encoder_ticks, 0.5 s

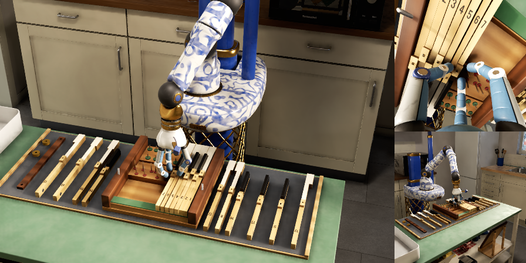R joints -40 39 -46 113 49 40 55, 513 35 84, 13 3 -99, -3 -100 -4, 30, tips 0 -24 146, 20 12 146, -17 13 146. Torso joints 519. Base. Camera 1909 507 1197, -80 -23 -55, -27 96 1
1591,2496,1522,3339,2606,2498,2677,30,0,-24,146,20,12,146,-17,13,146,519,0,0,2048

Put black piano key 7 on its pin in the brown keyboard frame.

1502,2476,1482,3320,2552,2545,2786,0,0,-7,139,0,0,136,1,-1,136,519,0,0,2048
